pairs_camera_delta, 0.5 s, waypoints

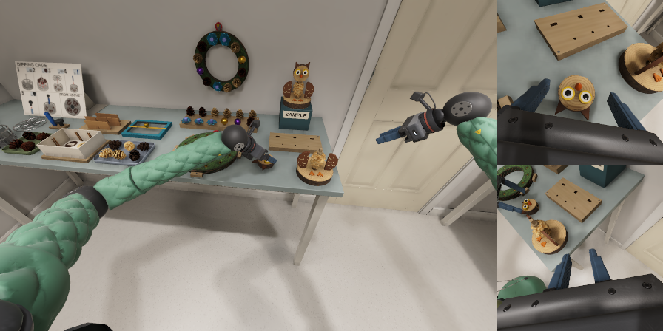R 472 -98 696, -48 24 84, 69 -49 54, 32. L 67 -48 831, 54 22 81, 64 52 -57, 102. Base. Camera 585, 0 -74 -67

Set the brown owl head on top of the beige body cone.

R: position x=-2 y=+0 z=+0 rotation rx=+0.0 ry=-0.1 rz=+0.0 | L: position x=-2 y=-1 z=+1 rotation rx=+0.0 ry=+0.0 rz=+0.1
